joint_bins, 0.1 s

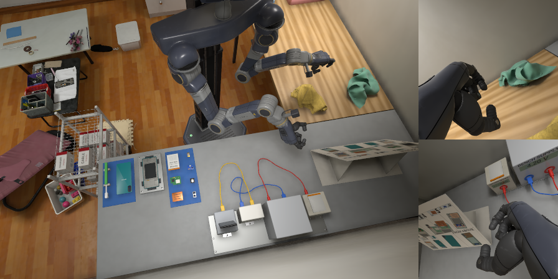R joints -20 43 -12 97 8 -89 104, 551 100 265, 26 86 -43, 73 -47 -50, 17, tips 17 25 106, 17 69 108, 6 44 74, -10 40 66, -22 39 60. L joints 51 -8 -18 138 -39 -72 29, 293 481 187, 16 48 -87, -26 -82 -50, 17, tips 17 -25 106, 17 -69 108, 6 -44 74, -10 -40 66, -21 -39 59. Torso joints 576. Base. Camera 708 -461 1157, -36 21 -91, 52 85 -1

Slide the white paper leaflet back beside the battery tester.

128 128 128 128 128 128 128 44 128 128 128 128 128 128 128 128 128 128 128 128 128 128 128 128 128 128 128 127 128 128 45 128 128 128 128 128 128 128 128 128 128 128 128 128 128 128 128 131 137 136
